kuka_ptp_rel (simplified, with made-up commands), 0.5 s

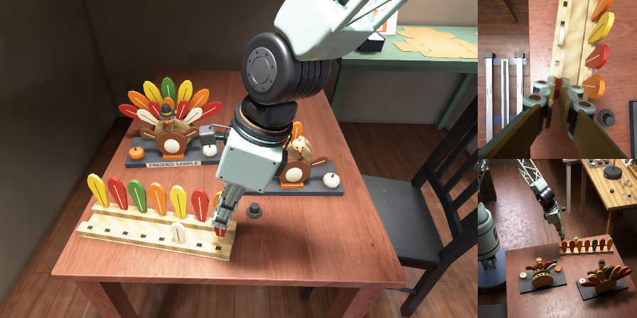R joints 34 27 121 21 19 -44, 641 -364 140, 27 -4 -96, -15 -99 0, 6. Torso joints 6. Base. Camera 608 4 616, 0 -76 -65, -100 -1 2

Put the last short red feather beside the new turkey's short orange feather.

PTP_REL {A1 9.37, A2 -7.44, A3 4.38, A4 12.82, A5 3.11, A6 -22.31}
GRIP(0.0)
